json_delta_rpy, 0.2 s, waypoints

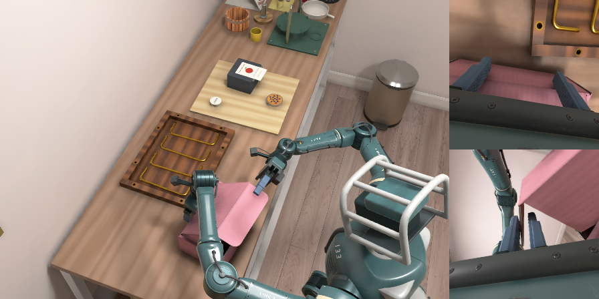R 429 -33 174, -2 100 0, 38 1 -92, 15. L 597 64 84, 24 -8 -97, 1 -100 8, 100. Base. Camera 57 747 1436, 34 -54 -77, -85 -53 0

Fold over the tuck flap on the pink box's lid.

{"right": {"position": {"x": 0.0, "y": 0.0, "z": -1.0}, "rotation": {"roll": -0.1, "pitch": -0.1, "yaw": 0.0}, "grip": 0.45}, "left": {"position": {"x": 0.0, "y": 0.0, "z": 0.1}}, "base": {"forward": 0.0, "left": -0.1, "turn_left": 0.0}}
